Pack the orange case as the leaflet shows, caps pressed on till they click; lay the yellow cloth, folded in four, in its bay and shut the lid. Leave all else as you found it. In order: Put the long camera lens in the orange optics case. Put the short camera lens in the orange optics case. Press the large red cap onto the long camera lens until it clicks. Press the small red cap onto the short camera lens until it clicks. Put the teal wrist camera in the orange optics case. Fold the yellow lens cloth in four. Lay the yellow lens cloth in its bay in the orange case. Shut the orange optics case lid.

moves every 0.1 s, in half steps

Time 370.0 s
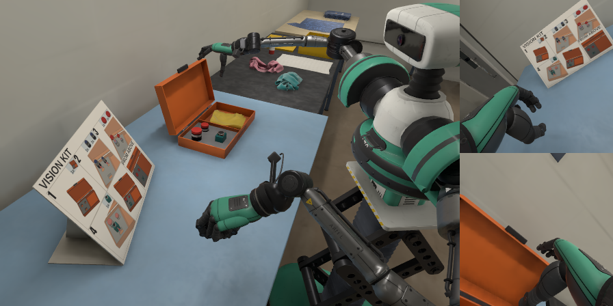C535 R486610572461588526419453534096t515488623i521606624m504606625r488605622l472601604e610573546 L503634365482598508598517505030t515476624i523431626m506431625r490460566l478461560e593613301

hold
hold
Rl501500500
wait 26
R486498506t500509502i500496501m500496500r500497500l500497502
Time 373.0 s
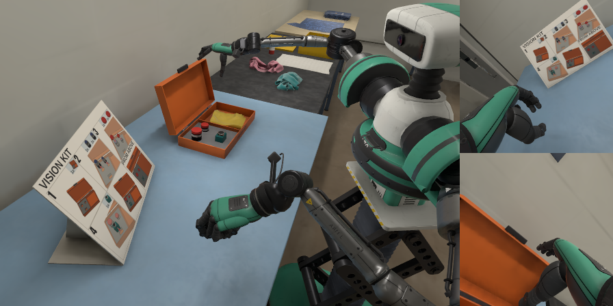C535 R486610572461588526419453534096t515488623i521606624m504606625r488606622l472605602e610573546 L503634365482598508598517505030t515476624i523431626m506431625r490460566l478461560e593613301

R468498515t500515502i500491501m500490500r500491500l500493504
R453500520501500501500t500516501i500488501m500488500r500488500l500492505
R445500526501502501500t500505500i500488500m500488500r500489500l500492504
R442500529t500503500i500495500m500495500r500496500l500496502e422602476
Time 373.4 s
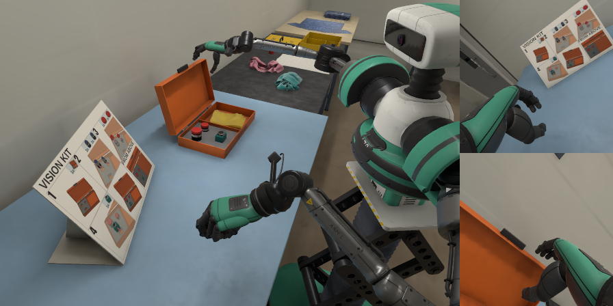C535 R477610576461588526419453535076t515503624i521593625m504594625r488595622l472596606e600591546 L503634365482598508598517505030t515476624i523431626m506431625r490460566l478461560e593613301

R442502523t500501500i500499500m500499500r500495500
R450512517503500503500t500508500i500500501m500501500l500497501
R461528514t500502500i500498500m500497500r500499500l500498501
R478536510t500503500i500497500m500498500r500499500l500498501
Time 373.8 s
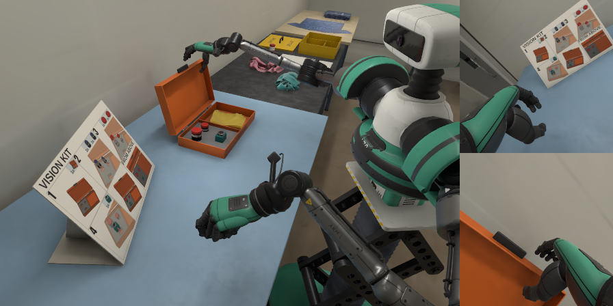C535 R467614581461588526419454535070t515507625i521591626m504592625r488591622l472593608e586602539 L503634365482598508598517505030t515476624i523431626m506431625r490460566l478461560e592613301

R490538505t500498500i500501499m500498500
R497534503t500498500i500499500m500499500
R499522501
R500512500i500499500
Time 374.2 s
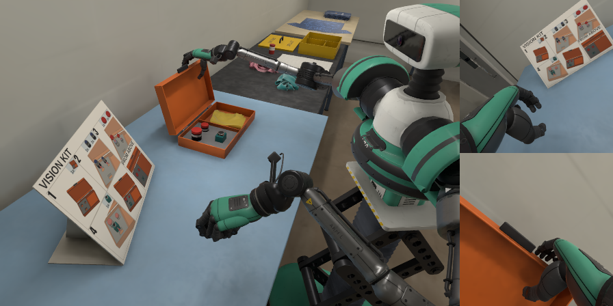C535 R465621581460588527419453535070t515505625i521590626m504590625r488590622l472592608e585604538 L503634365482598508598517505030t515476624i523431626m506431625r490460566l478461560e592613301

hold
hold
hold
R519492493
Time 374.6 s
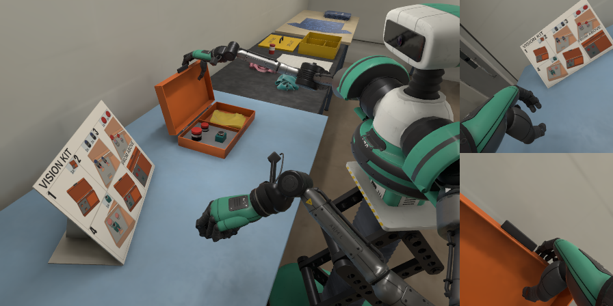C535 R466622581460588527419453535070t515505625i521590625m504590625r488590622l472592608e585605538 L503634365482598508598517505030t515476624i523431626m506431625r490460566l478461560e592613301

R542488483500500503500
R558486480
R567486476500500503500i500499500
R565488469500498503500e578354524
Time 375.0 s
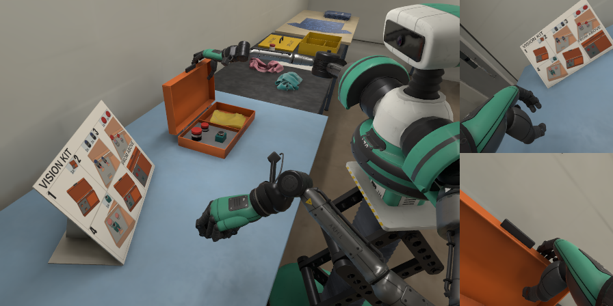C535 R478618577458586528421450534070t515505625i521590625m504590625r488591622l472592608e600594545 L503634365482598508598517505030t515476624i523431626m506431625r490460566l478461560e592613301

R563492462500498503500r499497500e561338504
R570496466500498503500e556376491
R579506466499500504500
R580502467499500507500r500499500
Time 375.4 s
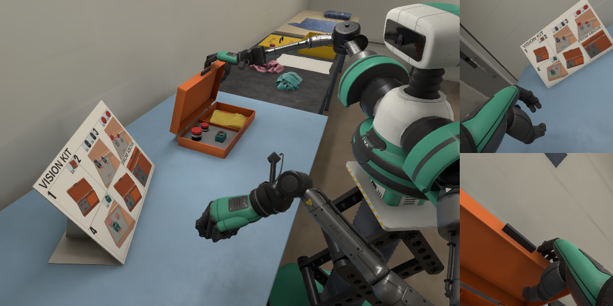C535 R492617569454584529422446533070t515504625i521589625m504590625r487589622l472592608e613567545 L503634365482598508598517505030t515476624i523431626m506431625r490460566l478461560e593613301

R583514467500500508500
R580522467503500508500r501500500
R572536468503500508500
R562550470502500507500r500501500
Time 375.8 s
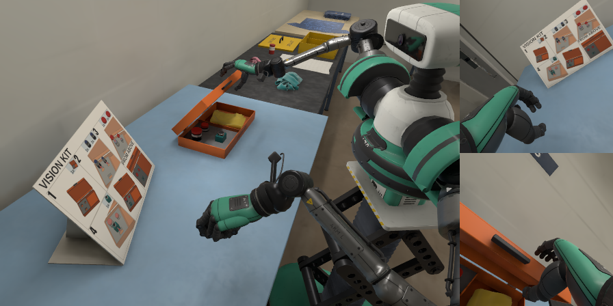C535 R509623563449580531426441531071t515504625i521589625m504590625r488589622l472592608e628564543 L503634365482598508598517505030t515476624i523431626m506431625r490460566l478461560e593613301

R552560474502498507500
R544566478502498507500
R540572479502500507500
R534574482t500502500
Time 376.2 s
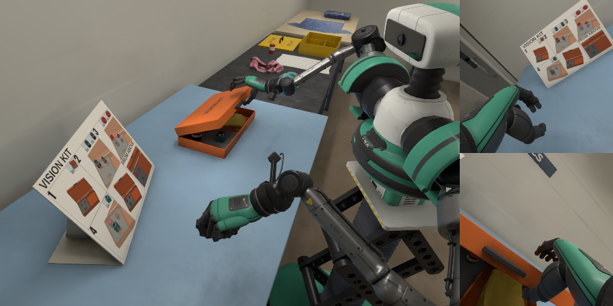C535 R519639559445577533429437530072t515503624i521589625m504590625r487590622l472592608e633569543 L503634365482598508598517505030t515476624i523431626m506431625r490460566l478461560e593613301

R529570486500500503500
R523564489
R522554490t501503500
R523546489
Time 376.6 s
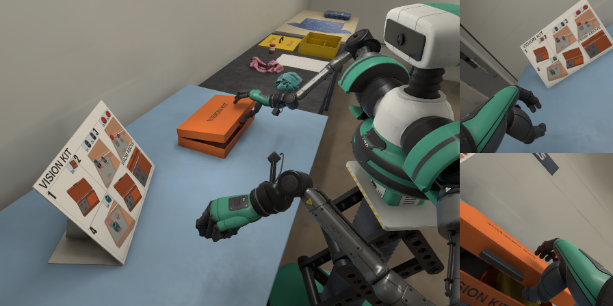C535 R524652556444576533429436530071t515503624i521589625m504590625r487590622l472592608e630574545 L503634365482598508598517505030t515476624i523431626m506431625r490460566l478461560e593613301

R522536490
R521528492t500501500
R515520495t500499500
R510516495
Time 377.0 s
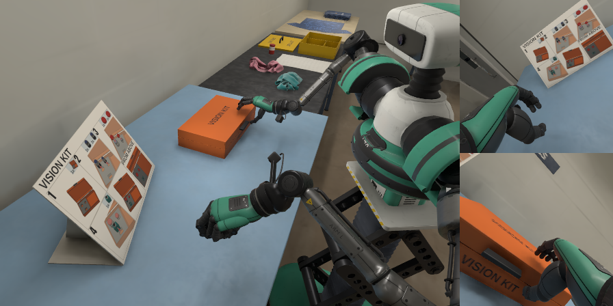C535 R528657555445576533429436530069t515505624i521589625m504590625r487590622l472592608e628575545 L503634365482598508598517505030t515476624i523431626m506431625r490460566l478461560e593613301

R505508497
hold
hold
R501498499
R510486498495500493500
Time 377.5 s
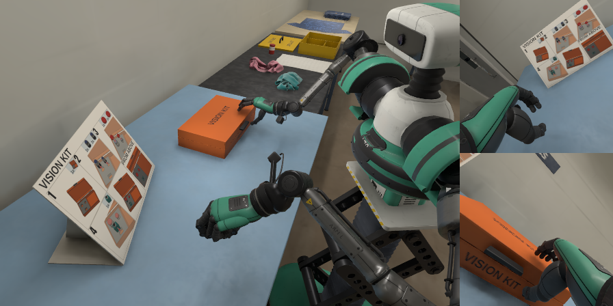C535 R529658554445577533429436530070t515505624i521589625m504590625r487590622l472592608e628575545 L503634365482598508598517505030t515476624i523431626m506431625r490460566l478461560e593613301

R519470493492498485500
R526452491487498478500
R529440491484498473500
R525434493481498470500
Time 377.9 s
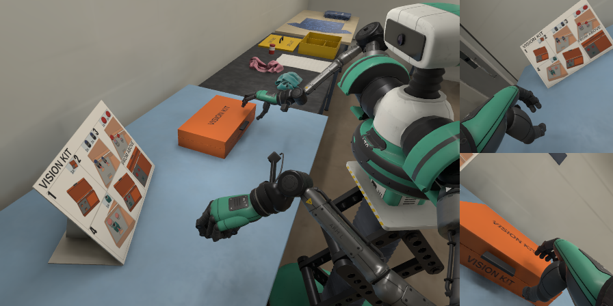C535 R534649553457587525420450535070t515505624i521589625m504590625r487590622l472592608e637564540 L503634365482598508598517505030t515476624i523431626m506431625r490460566l478461560e593613301

R520432496481498470500
R517432496481496470500
R515434495481496470500
R512446495484498475500
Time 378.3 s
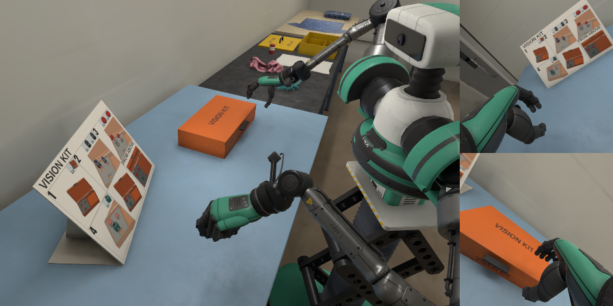C535 R539635551476596512411474538070t515505624i521589625m504590625r487590622l472592608e635540528 L503634365482598508598517505030t515476624i523431626m506431625r490460566l478461560e593613301

R508462497489500482500e469436448
R506478500e489472474
R501490501e500492492
hold
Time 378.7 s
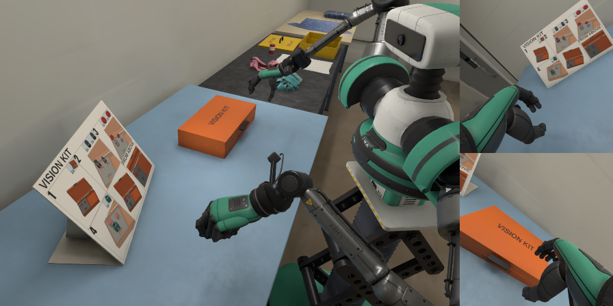C535 R540629549484598507409482538070t515505624i521589625m504590625r487590622l472592608e631531521 L503634365482598508598517505030t515476624i523431626m506431625r490460566l478461560e593613301

hold
hold
hold
hold
